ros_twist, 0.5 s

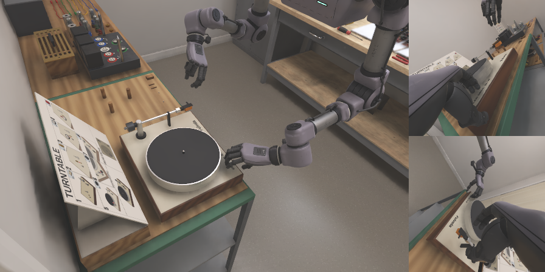R 376 -201 1088, 47 0 -88, 7 100 3, 50, tips 15 15 124, 23 79 125, 5 80 125, -11 40 66, -27 38 59. L 385 131 940, 32 -34 -88, -60 65 -47, 52, tips 15 -13 124, 24 -81 125, 5 -81 125, -14 -81 122, -35 -81 110. Base. Camera 834 557 1697, -40 -57 -72, -84 54 4

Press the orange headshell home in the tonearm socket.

right_twist: {linear: {x: 0.000, y: 0.000, z: 0.000}, angular: {x: 0.00, y: 0.00, z: 0.00}}
right_gripper: {position: 0.050}
right_thumb: {thumb_x: 0.000, thumb_y: 0.000, thumb_z: 0.000}
right_index: {index_x: 0.000, index_y: 0.000, index_z: 0.000}
right_middle: {middle_x: 0.000, middle_y: 0.000, middle_z: 0.000}
right_ring: {ring_x: 0.000, ring_y: 0.000, ring_z: 0.000}
right_little: {little_x: 0.000, little_y: 0.000, little_z: 0.000}
left_twist: {linear: {x: -0.001, y: -0.001, z: -0.039}, angular: {x: 0.00, y: 0.00, z: 0.00}}
left_gripper: {position: 0.052}
left_thumb: {thumb_x: 0.000, thumb_y: 0.000, thumb_z: 0.000}
left_index: {index_x: 0.000, index_y: 0.000, index_z: 0.000}
left_middle: {middle_x: 0.000, middle_y: 0.000, middle_z: 0.000}
left_ring: {ring_x: 0.000, ring_y: 0.000, ring_z: 0.000}
left_little: {little_x: 0.000, little_y: 0.000, little_z: 0.000}
cmd_vel: {linear: {x: 0.000, y: 0.000}, angular: {z: 0.000}}
